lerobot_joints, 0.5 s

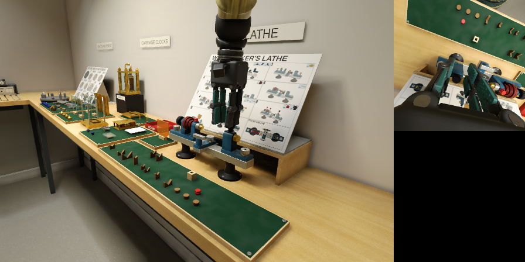R joints 131 25 32 94 -49 -57 39, 803 -191 168, 0 0 -100, 3 100 0, 31. Torso joints 689. Base. Camera 312 -523 305, 72 63 -29, 67 -74 3
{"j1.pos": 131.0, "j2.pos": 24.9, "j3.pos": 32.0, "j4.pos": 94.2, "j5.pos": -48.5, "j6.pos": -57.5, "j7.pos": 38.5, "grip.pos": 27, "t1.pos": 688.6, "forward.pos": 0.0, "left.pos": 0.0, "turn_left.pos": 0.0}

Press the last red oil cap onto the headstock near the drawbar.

{"j1.pos": 129.9, "j2.pos": 28.9, "j3.pos": 30.4, "j4.pos": 105.9, "j5.pos": -58.4, "j6.pos": -50.0, "j7.pos": 31.0, "grip.pos": 23, "t1.pos": 688.4, "forward.pos": 0.0, "left.pos": 0.0, "turn_left.pos": 0.0}
